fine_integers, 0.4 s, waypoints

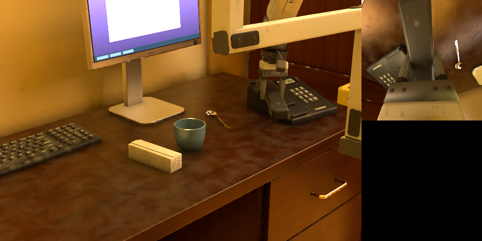R 552 -214 850, -5 9 -99, 57 82 4, 40. Camera -350 1005 1352, 67 -65 -36, -70 -72 -1
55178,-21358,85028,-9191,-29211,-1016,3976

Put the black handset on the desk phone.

58222,-29079,85942,-4929,-30841,-299,2970
